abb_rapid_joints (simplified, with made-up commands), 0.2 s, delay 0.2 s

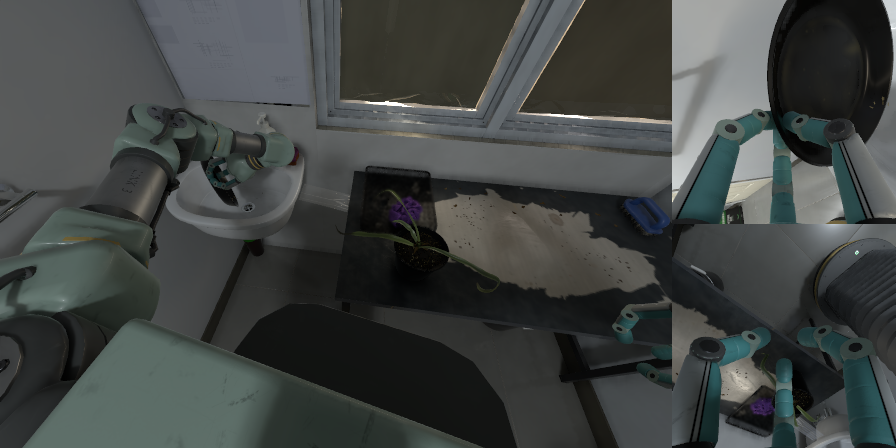R joints 96 86 -87 133 -124 119 79, 305 -400 304, 0 -1 -100, -31 95 -1, 32, tips 0 -24 147, 21 12 147, -21 12 146. L joints 89 36 -127 65 108 -129 -110, 526 539 221, -23 87 -44, 92 4 -39, 0, tips 0 7 145, 7 -5 146, -6 -6 145. Torso joints 428. Base. Head 17 52. Camera 98 22 707, 59 19 -79, 30 -95 0
T_ROB_R: MoveAbsJ [96.2,86.5,-87.5,133.5,-124.4,119.0,79.2], v10, fine, tool0;
T_ROB_R: g_MoveTo 32.1;
T_ROB_R: Set_thumb [0.0,-23.8,146.6];
T_ROB_R: Set_index [20.7,12.2,146.6];
T_ROB_R: Set_middle [-21.0,12.3,146.5];
T_ROB_L: MoveAbsJ [88.6,35.5,-126.7,65.4,108.3,-129.4,-109.7], v10, fine, tool0;
T_ROB_L: g_MoveTo 0.2;
T_ROB_L: Set_thumb [0.0,7.1,145.2];
T_ROB_L: Set_index [7.5,-5.3,145.7];
T_ROB_L: Set_middle [-5.5,-5.9,145.0];
Set_torso [427.9];
Set_base [0.0,0.0,0.0];
Set_head [17.3,51.5];

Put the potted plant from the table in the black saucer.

T_ROB_R: MoveAbsJ [96.2,86.6,-87.5,133.6,-124.3,118.9,79.2], v10, fine, tool0;
T_ROB_R: g_MoveTo 31.9;
T_ROB_R: Set_index [20.4,12.0,146.5];
T_ROB_R: Set_middle [-20.7,12.2,146.4];
T_ROB_L: MoveAbsJ [84.3,27.1,-127.8,52.3,110.7,-134.2,-114.4], v300, fine, tool0;
T_ROB_L: g_MoveTo 4.6;
T_ROB_L: Set_thumb [0.0,-13.1,131.8];
T_ROB_L: Set_index [0.0,8.6,138.1];
T_ROB_L: Set_middle [1.1,9.4,136.8];
